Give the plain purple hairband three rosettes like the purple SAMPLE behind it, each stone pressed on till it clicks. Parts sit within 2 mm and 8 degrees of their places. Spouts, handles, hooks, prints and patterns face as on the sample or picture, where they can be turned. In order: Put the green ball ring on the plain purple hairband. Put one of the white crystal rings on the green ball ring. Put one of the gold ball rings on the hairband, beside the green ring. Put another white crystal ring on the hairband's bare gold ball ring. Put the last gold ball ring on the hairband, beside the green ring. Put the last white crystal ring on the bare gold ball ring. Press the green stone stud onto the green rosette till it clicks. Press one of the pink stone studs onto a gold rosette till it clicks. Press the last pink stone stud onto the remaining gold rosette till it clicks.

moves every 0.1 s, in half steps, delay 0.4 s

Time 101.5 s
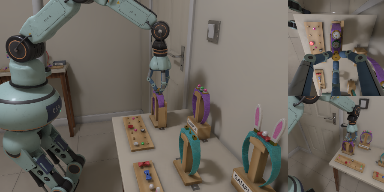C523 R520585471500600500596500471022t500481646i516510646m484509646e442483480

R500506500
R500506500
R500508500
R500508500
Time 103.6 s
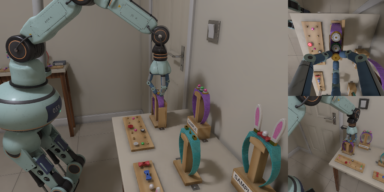C523 R520589471500600500596500471024t500480646i517509646m483510646e444485480

Rm499501500
R500492500
R499480498i501501501
R490470485
R479464464t500499500m499500500
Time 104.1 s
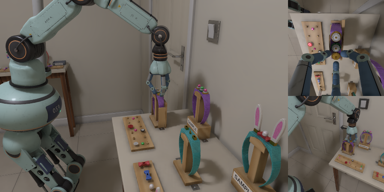C523 R520589471500600500596500471030t500476646i520512646m480512646e444485480

R467488440500498500500
R459526424500494500500
R457554421500492500500
R455564422500492500500
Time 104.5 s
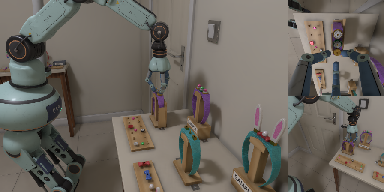C523 R518585469500600500596500472032t500476646i521513647m479512646e442483479

R455566424498494501500
R456568423498494501500
R458570425500492500500
R459570427500492500500
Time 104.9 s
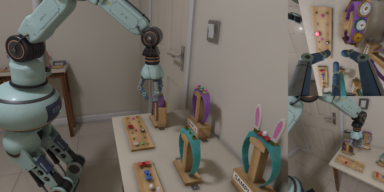C523 R509591453500600500597500476033t500475646i521513647m479512646e439481473

R463564433497494499500
R469556442497494499500
R475544459
R485530474
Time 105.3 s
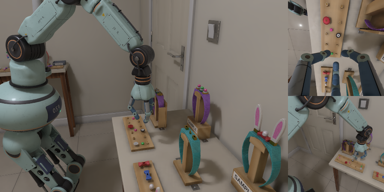C523 R500606437500600501598500481033t500475646i521513647m479512646e440485463

R493514490
R498506497
hold
hold
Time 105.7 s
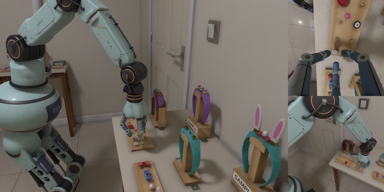C523 R494617426500600500599500485033t500475646i521513647m479512646e441491455

hold
R501504502i499499499
R501512502t500503499i495496498m505497498
R500522500t500503500i498498500m503498500
R500528500t500502499i497498499m503498499
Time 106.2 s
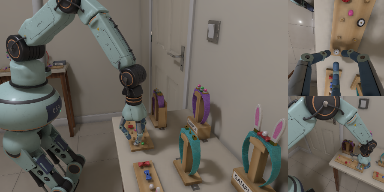C523 R493618425500600500599500485033t500475646i521513647m479512646e441492454

R500524500t500501501i500500501m500500501
R500518500t500501500i497498499m502499499
Rt500501501i501501501m500500501
Rt500502499i497498499m503498499
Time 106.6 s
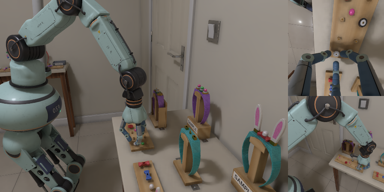C523 R493622425500600500599500485027t500478646i518510646m482511646e442494454

Rt500500501i502501501m499501501
hold
Rt500503501i497499501m502499501
Rt500505500
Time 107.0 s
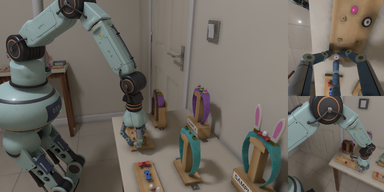C523 R493625425500600500599500485025t500479646i517510646m482510646e444497453

R501500502t500506500i495498500m504498500
Rt500503500i498499500
Rt500504499i495497498m505497498
Rt500505497i492495496m507496496
Rt500505497
Rt500506497m507496497
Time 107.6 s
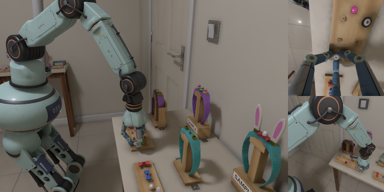C523 R493625425500600500599500485018t500483647i515509647m485509647e444497453

hold
R500492500
R501480502
R506460508
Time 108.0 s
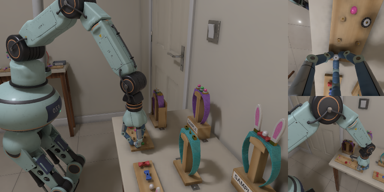C523 R493625425500600500599500485015t500485646i513508646m486508646e444497453

R510444519
R518428534500502500500
R524422544500504500500
R530422552501506502500
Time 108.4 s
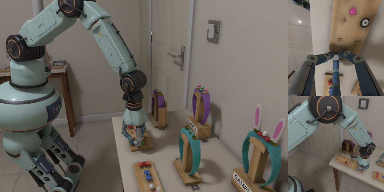C523 R493623426500600500599500485015t500485646i513508646m486508646e443495454

R534428559501506502500
R537432564502506499500
R537438567502506499500
R538444568501508502500
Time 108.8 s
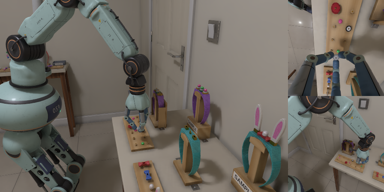C523 R497608432500600499599500483015t500485646i513508646m486508646e440486460

R540448572501508502500
R542452575502506499500
R542458575502506499500
R538470568500506500500
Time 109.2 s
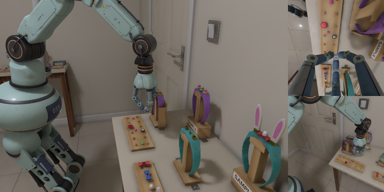C523 R505593446500600500598500478015t500485646i513508646m486508646e438480468

R534480559500504500500
R524490539
R514498524
R505506511
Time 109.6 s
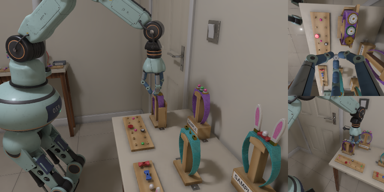C523 R514583461500600500596500473015t500485646i513508646m486508646e439479476

R502510503
R500508500
R500506500
R500504500
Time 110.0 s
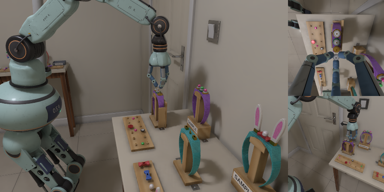C523 R519580471500600499596500471015t500485646i513508646m486508646e441481480

hold
hold
hold
hold
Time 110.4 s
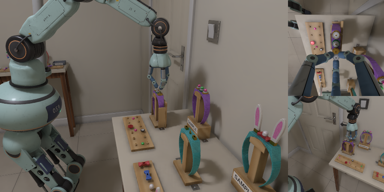C523 R520582471500600500596500471015t500485646i513508646m486508646e441482480

R500504500
R500508500
R500510500
R502512499
R500512500
R500512500
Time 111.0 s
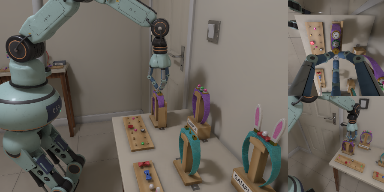C523 R520582471500600500596500471015t500485646i513508646m486508646e442482480

R500510500
R500510500
R500510500t500505499
R500510500
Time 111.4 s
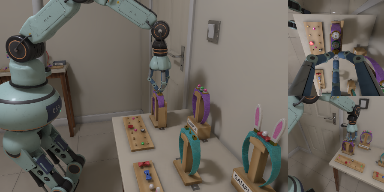C523 R520585471500600500596500471015t500485646i513508646m486508646e442483480

R500508500
R500506500
R500506500
R500506500
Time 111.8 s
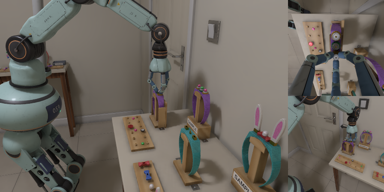C523 R520587471500600500596500471015t500485646i513508646m486508646e443484480

R500506500
R500500500
hold
hold
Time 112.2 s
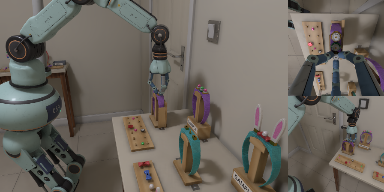C523 R520589471500600500596500471015t500485647i513508646m486508646e444485480

hold
hold
hold
Rt500503498i496497498m505497498
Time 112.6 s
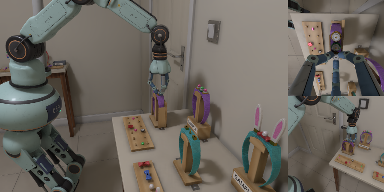C523 R520589471500600500596500471015t500485647i513508646m486508646e443485480

Rt500501500i499499500m501499500
Rt500498500i501501500m499501500
Rt500496500i503502500m497502500
Rt500492500i506503500m494504500
Rt500493500i506503500m494504500
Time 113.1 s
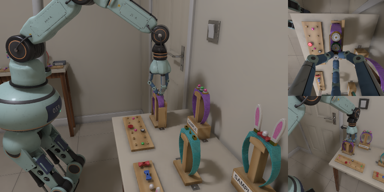C523 R520589471500600500596500471015t500485647i513508646m486508646e444485480

Rt500496500i504502500m497502500
Rt500500499
R500496500
R500488500
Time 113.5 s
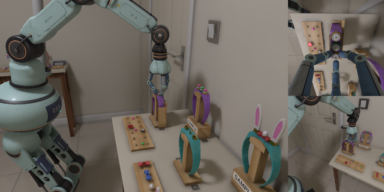C523 R520589471500600500596500471025t500479647i517510647m482510647e444485480

R500478500
R500464500
R500458500
R500466500
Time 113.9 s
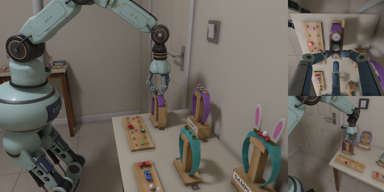C523 R520588471500600500596500471029t500478646i520511647m480512647e443485480

R500478500
hold
hold
hold
